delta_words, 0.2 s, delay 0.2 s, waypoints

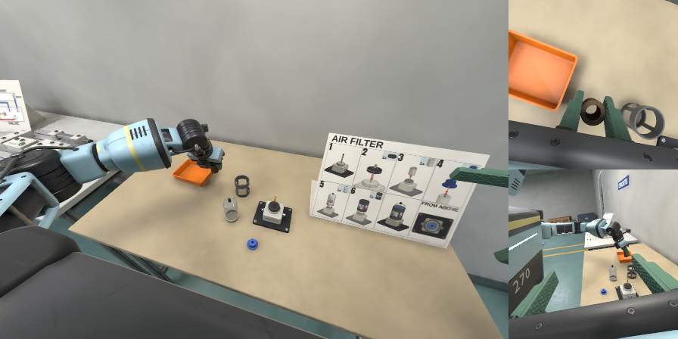R 297 183 127, -94 7 32, 31 -9 94, 110. L -154 437 504, 9 90 43, 98 0 -21, 29. Base. Head 15 42. Camera 1408, 0 67 74, 100 0 0

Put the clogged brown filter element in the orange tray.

R right 0 L left 92 down 27 away 60 tipaway 1 ccw 11 close 6 B500500500 E499500
